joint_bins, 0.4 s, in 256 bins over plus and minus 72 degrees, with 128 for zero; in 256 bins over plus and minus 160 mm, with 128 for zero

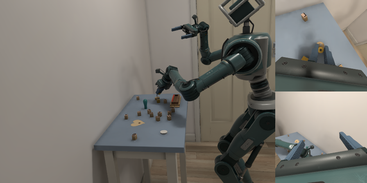R joints 65 32 -21 131 -121 73 2, 442 -70 432, 69 71 -10, 68 -60 43, 110. L joints 58 31 -65 101 -138 67 34, 565 59 59, 58 -31 -75, -49 -87 -1, 18. Torso joints 377. Base. Camera 51 1494 503, 41 -87 -27, -91 -40 -10

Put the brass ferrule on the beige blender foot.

128 128 128 128 128 128 128 255 129 126 128 124 128 127 127 0 128 128 128 128
